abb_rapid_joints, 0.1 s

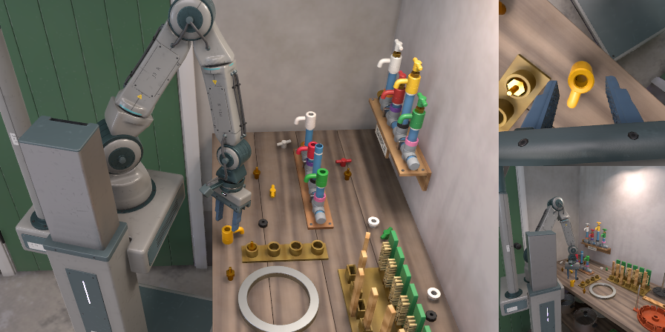R joints 53 29 -28 144 28 16 103, 91 -275 837, -12 7 -99, 47 88 0, 49. Torso joints 523. Base. Camera -893 -564 1898, 75 17 -64, 23 -97 1
MoveAbsJ [52.6,29.5,-28.5,144.4,27.6,16.1,102.6], vmax, fine, tool0;
g_MoveTo 49.5;
Set_torso [523.2];
Set_base [0.0,0.0,0.0];

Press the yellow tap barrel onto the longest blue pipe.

MoveAbsJ [58.4,32.1,-22.4,144.4,30.6,11.8,99.1], vmax, fine, tool0;
